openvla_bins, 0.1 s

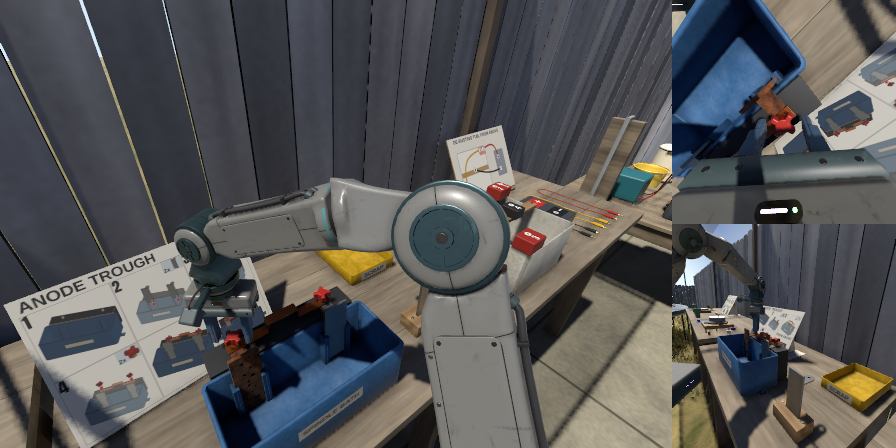R -195 209 593, 0 85 53, -100 -1 1, 50. Base. Camera 657, 0 -85 -53

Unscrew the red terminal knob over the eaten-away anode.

128 128 128 128 164 150 116 128 128 128
